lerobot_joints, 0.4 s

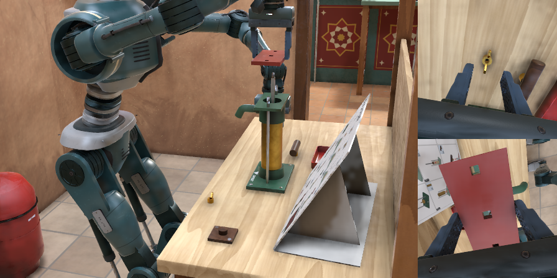R joints 110 14 -88 75 106 -102 -27, 491 -38 377, 0 -1 -100, -100 1 0, 74. L joints 81 43 -104 98 80 -71 -32, 455 200 66, 0 0 -100, 100 0 0, 40. Torso joints 420. Base. Camera 743 -1390 681, -28 89 -37, 96 29 -3
{"right_j1.pos": 109.7, "right_j2.pos": 14.3, "right_j3.pos": -87.9, "right_j4.pos": 74.7, "right_j5.pos": 106.3, "right_j6.pos": -102.0, "right_j7.pos": -27.2, "right_grip.pos": 67, "left_j1.pos": 81.5, "left_j2.pos": 43.2, "left_j3.pos": -104.3, "left_j4.pos": 98.4, "left_j5.pos": 80.2, "left_j6.pos": -71.2, "left_j7.pos": -32.3, "left_grip.pos": 36, "t1.pos": 420.4, "forward.pos": 0.0, "left.pos": 0.0, "turn_left.pos": 0.0}

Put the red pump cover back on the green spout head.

{"right_j1.pos": 106.9, "right_j2.pos": 9.8, "right_j3.pos": -89.4, "right_j4.pos": 73.4, "right_j5.pos": 104.5, "right_j6.pos": -98.2, "right_j7.pos": -24.8, "right_grip.pos": 58, "left_j1.pos": 79.4, "left_j2.pos": 42.4, "left_j3.pos": -105.3, "left_j4.pos": 96.7, "left_j5.pos": 78.5, "left_j6.pos": -68.9, "left_j7.pos": -32.9, "left_grip.pos": 36, "t1.pos": 420.5, "forward.pos": -0.1, "left.pos": 0.1, "turn_left.pos": 0.0}
